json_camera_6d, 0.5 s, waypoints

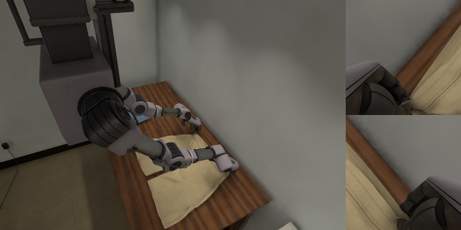R 306 324 1162, -1 74 67, 69 -48 55, 0, tips 15 49 120, 22 61 126, 5 58 125, -11 53 122, -29 54 109. L 153 121 1393, 0 77 64, -99 7 -8, 0, tips 16 -47 121, 21 -57 125, 5 -57 125, -11 -51 122, -29 -53 109. Base. Camera 1015, 4 -77 -64
{"right": {"position": [0.306, 0.324, 1.162], "rotation": [-0.726, -0.467, 0.505, 0.688, -0.479, 0.546], "gripper": 0.000, "thumb": [0.015, 0.049, 0.120], "index": [0.022, 0.061, 0.126], "middle": [0.005, 0.058, 0.125], "ring": [-0.011, 0.053, 0.122], "little": [-0.029, 0.054, 0.109]}, "left": {"position": [0.153, 0.121, 1.393], "rotation": [0.106, 0.636, -0.764, -0.994, 0.070, -0.080], "gripper": 0.000, "thumb": [0.016, -0.047, 0.121], "index": [0.021, -0.057, 0.125], "middle": [0.005, -0.057, 0.125], "ring": [-0.011, -0.051, 0.122], "little": [-0.029, -0.053, 0.109]}, "base": [0.000, 0.000, 0.000]}

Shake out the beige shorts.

{"right": {"position": [0.308, 0.330, 1.166], "rotation": [-0.701, -0.476, 0.530, 0.710, -0.403, 0.577], "gripper": 0.000, "thumb": [0.019, 0.067, 0.110], "index": [0.020, 0.041, 0.118], "middle": [0.005, 0.048, 0.121], "ring": [-0.011, 0.053, 0.122], "little": [-0.030, 0.054, 0.109]}, "left": {"position": [0.153, 0.126, 1.400], "rotation": [0.140, 0.640, -0.755, -0.988, 0.037, -0.152], "gripper": 0.000, "thumb": [0.019, -0.069, 0.109], "index": [0.020, -0.040, 0.117], "middle": [0.005, -0.049, 0.121], "ring": [-0.011, -0.052, 0.122], "little": [-0.029, -0.052, 0.109]}, "base": [0.000, 0.000, 0.000]}
